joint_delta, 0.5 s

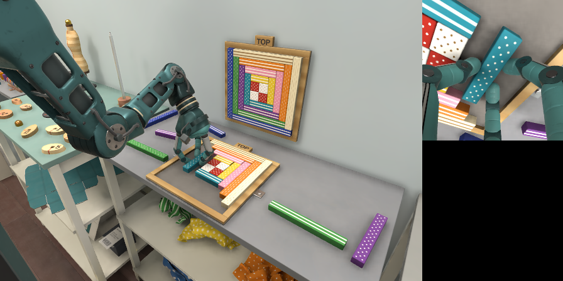R joints -42 16 88 -42 -109 -89, 403 199 23, 0 0 -100, -48 88 0, 29, tips 0 -24 152, 19 11 152, -19 11 152. Torso joints 708. Base. Camera 216 -421 472, 31 80 -52, 93 -38 -3

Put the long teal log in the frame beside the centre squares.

R454517462420475522510t500495500i504502500m497502500 B500500500
